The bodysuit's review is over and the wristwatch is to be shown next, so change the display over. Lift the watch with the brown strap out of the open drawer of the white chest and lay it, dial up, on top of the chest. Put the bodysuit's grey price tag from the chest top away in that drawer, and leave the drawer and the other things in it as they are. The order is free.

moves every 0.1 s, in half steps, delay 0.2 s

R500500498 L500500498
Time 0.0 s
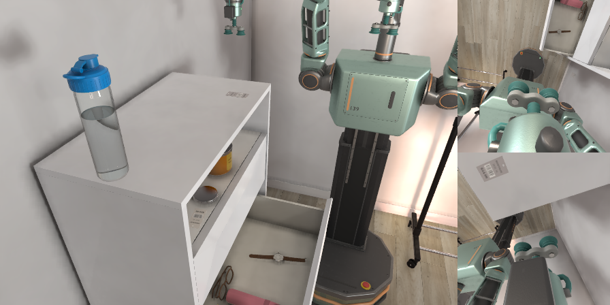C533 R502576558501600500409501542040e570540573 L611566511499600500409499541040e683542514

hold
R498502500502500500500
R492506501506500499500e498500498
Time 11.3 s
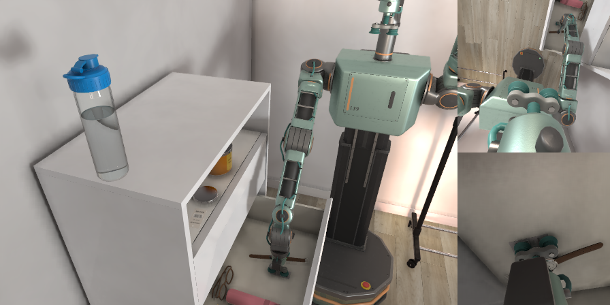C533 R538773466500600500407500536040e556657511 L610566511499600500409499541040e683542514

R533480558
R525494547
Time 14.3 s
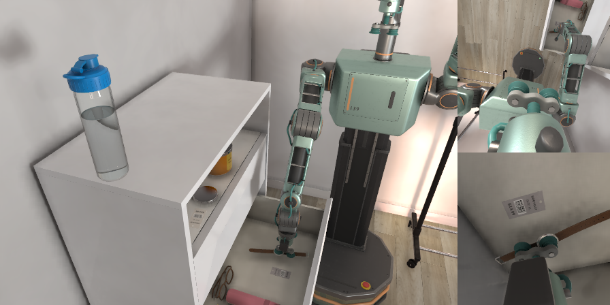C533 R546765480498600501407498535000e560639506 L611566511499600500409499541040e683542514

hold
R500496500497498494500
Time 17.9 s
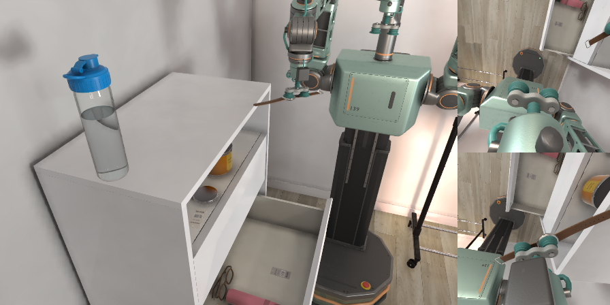C533 R545605493500600499401500486000e579541567 L611566511499600500409499541040e683542514

R401498543e465504499
R401500543e461506498
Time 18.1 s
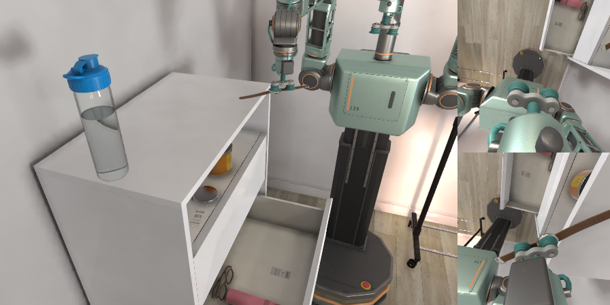C533 R534603498500600499401500486000e578540568 L611566511499600500409499541040e683542514

R399500543e457508498
R399502543e451510499
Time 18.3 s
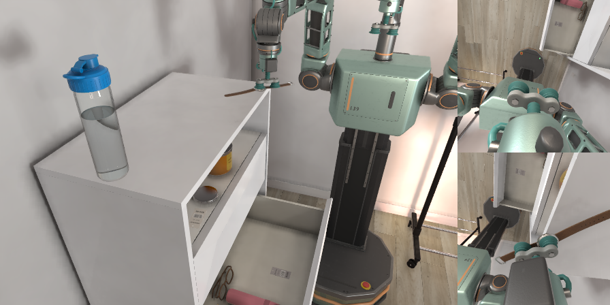C533 R523602502500600499401500486000e574541568 L611566511499600500409499541040e683542514

R399500543e450512501
R401504543e445516500
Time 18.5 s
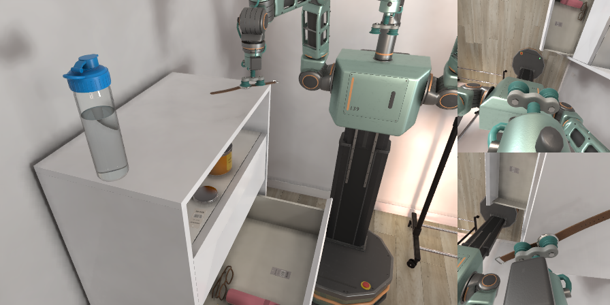C533 R512602507500600499401500486000e570542567 L611566511499600500409499541040e683542514

R412520537e451518495
R430538531e458518490
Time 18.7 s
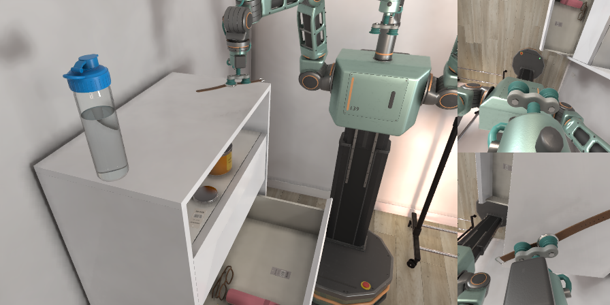C533 R501602512500600499401500487000e564543566 L611566511499600500409499541040e683542514

R458544518e476516487
R483542507e491510491
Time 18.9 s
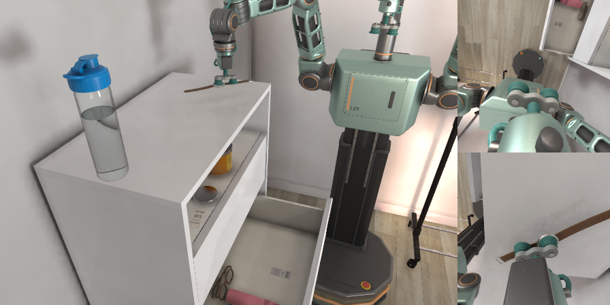C533 R492606516500600499401500487000e558544566 L610566511499600500409499541040e683542514

R496532501e497506494
R502522500502500500530e497502496
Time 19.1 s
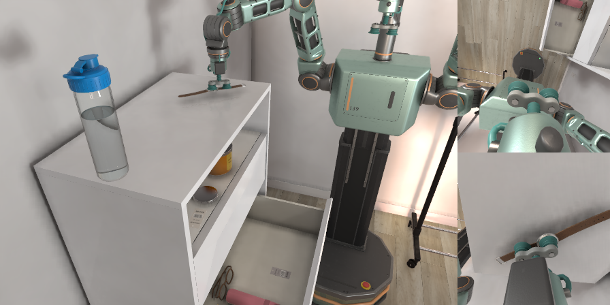C533 R488611518500600499401500487000e555546564 L610566511499600500409499541040e683542514

R502512500
hold
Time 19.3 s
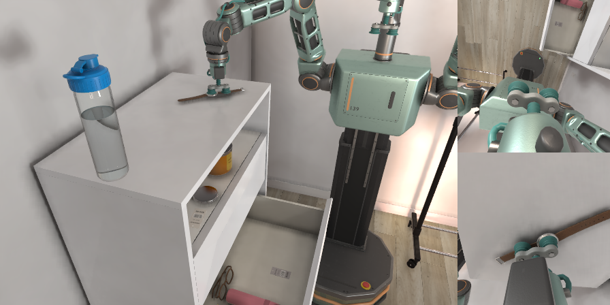C533 R488614518500600499401499487000e555546563 L610566511499600500409499541040e683542514

hold
hold
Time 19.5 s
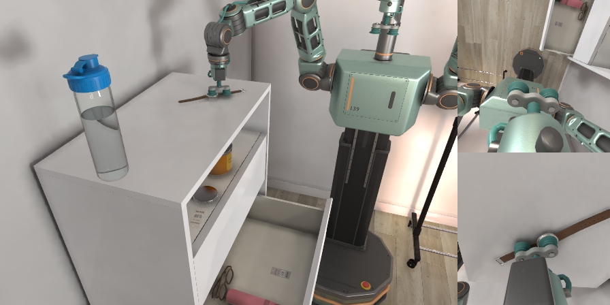C533 R488614518498600500401498486040e556546562 L611566511499600500409499541040e683542514

hold
hold
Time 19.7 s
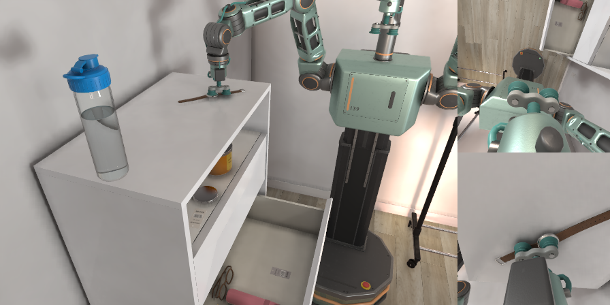C533 R488615518500600500401500487040e555547562 L610566511499600500409499541040e683542514

hold
hold
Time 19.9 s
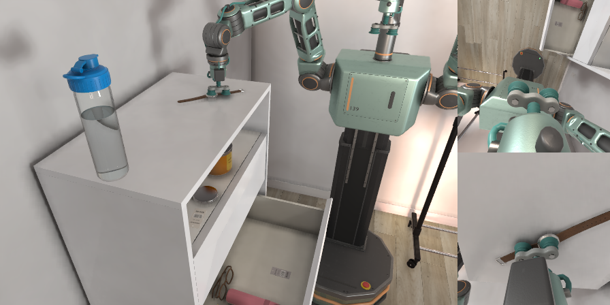C533 R488615518500600500401500487040e555547563 L610566511499600500409499541040e683542514

R500492500
R500484500
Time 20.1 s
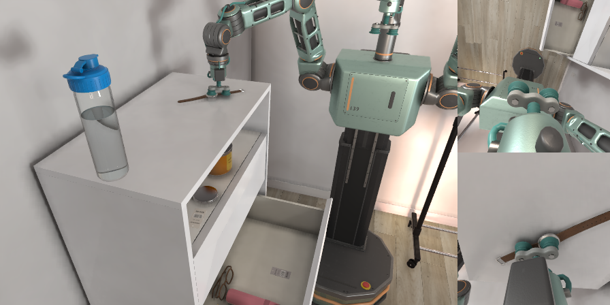C533 R488615518500600500401500487040e555547563 L611566511499600500409499541040e683542514

R502468500
R508454499
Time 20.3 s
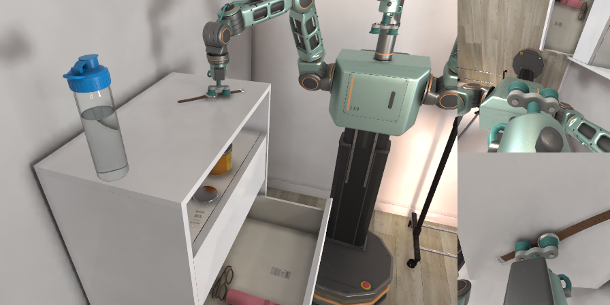C533 R488614518500600500401500487040e555547563 L610566511499600500409499541040e683542514

R529444492
R550440483
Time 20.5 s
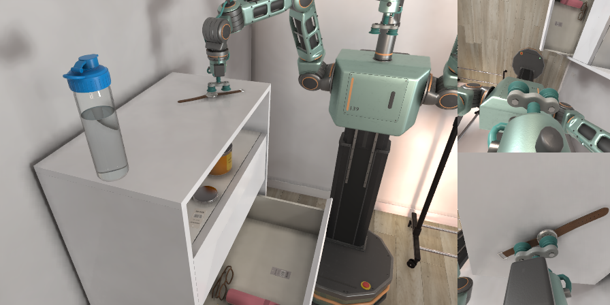C533 R488610518500600500401500487040e555546564 L610566511499600500409499541040e683542514

R559448477
R559460477
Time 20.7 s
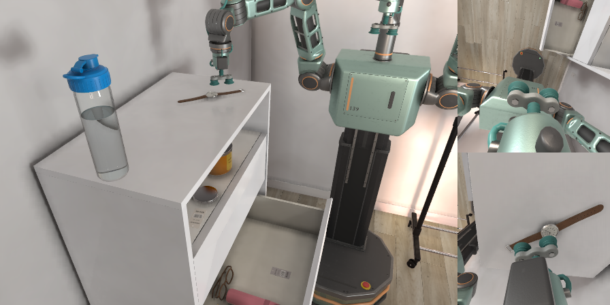C533 R492603516500600500401500487040e556545566 L610566511499600500409499541040e683542514

R546474481
R529482488
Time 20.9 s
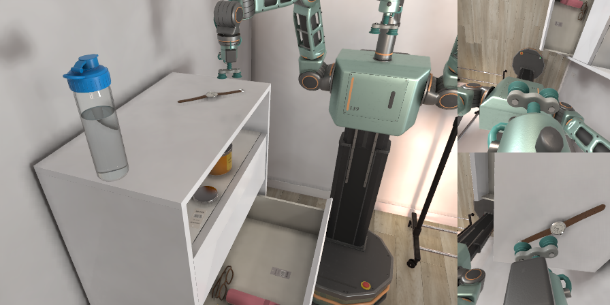C533 R499598514500600500401500487040e560543568 L611566511499600500409499541040e683542514

R513492494
hold
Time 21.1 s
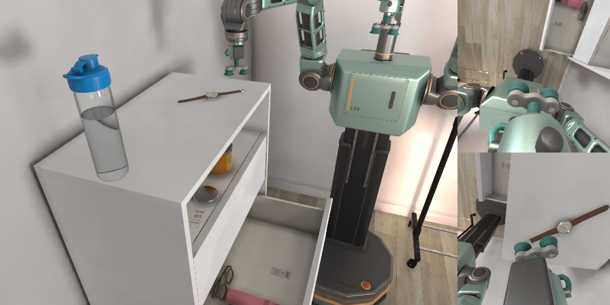C533 R503595512500600500401500487040e563542569 L611566511499600500409499541040e683542514

hold
hold
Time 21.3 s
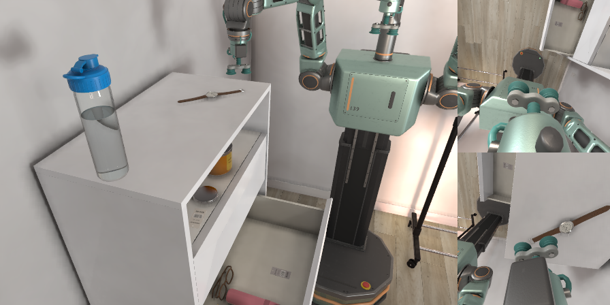C533 R504595511500600500401500487040e564542569 L611566511499600500409499541040e683542514

hold
hold
hold
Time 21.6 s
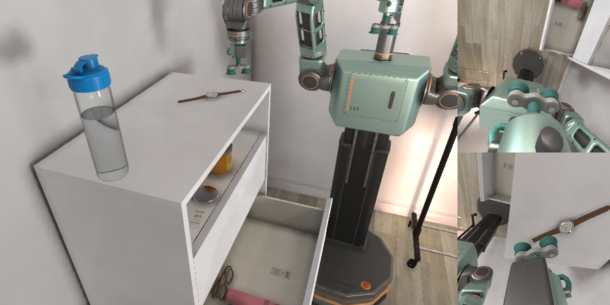C533 R504595511500600500401500487040e563542570 L610566511499600500409499541040e683542514

hold
hold
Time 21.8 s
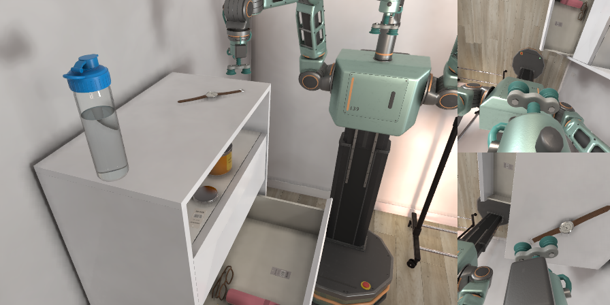C533 R504595511500600500401500487040e563542570 L611566511499600500409499541040e683542514

hold
hold
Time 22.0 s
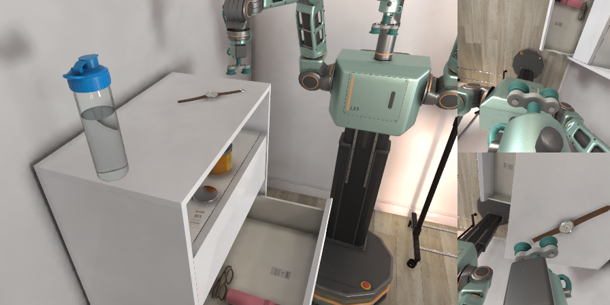C533 R504595511500600500401500487040e563542570 L610566511499600500409499541040e683542514

hold
hold
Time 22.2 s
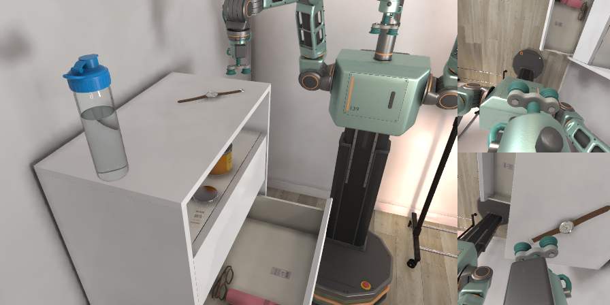C533 R504595511500600500401500487040e563542570 L610566511499600500409499541040e683542514

hold
hold
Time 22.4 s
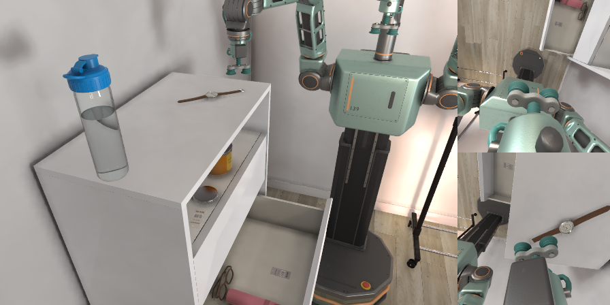C533 R504595511500600500401500487040e563542570 L611566511499600500409499541040e683542514

done
